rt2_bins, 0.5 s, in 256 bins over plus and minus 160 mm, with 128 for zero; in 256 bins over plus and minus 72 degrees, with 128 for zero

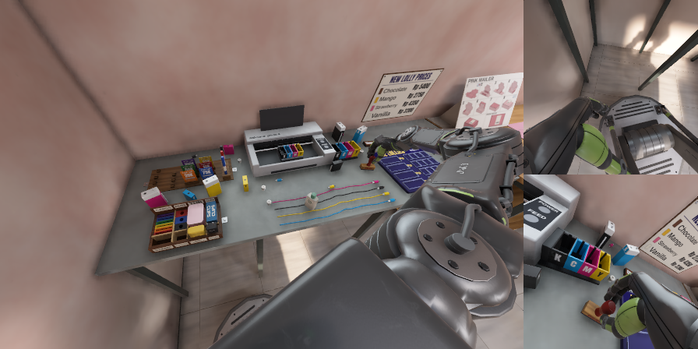R 311 -804 866, 1 0 -100, 80 -60 0, 23, tips 15 29 124, 23 66 125, 6 67 125, -10 40 66, -21 39 59. L 109 186 632, -40 -54 -74, -85 -8 52, 96, tips 15 12 123, 21 -106 124, 4 -106 125, -13 -107 122, -28 -104 102. Base. Head -33 48. Camera 85 -46 1419, 57 -36 -74, -54 -84 0

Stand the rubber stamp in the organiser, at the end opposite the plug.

0 128 128 127 128 128 128 209 128 130 128 128 128 127 128 126 127 128 127 128 129 128 128 128 128 128 128 128 128 0 128 128 128 128 128 128 128 128 128 128 128 128 128 128 128 128 128 128 128 128
